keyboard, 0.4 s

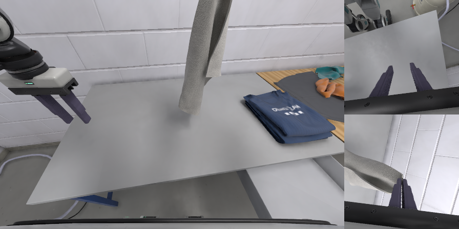R 107 -37 401, -28 51 82, -16 -86 48, 4. L -317 295 245, 0 100 0, -100 0 -1, 50. Base. Head 0 48. Camera 1326, 0 74 67, 100 0 0

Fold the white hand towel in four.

R> x4
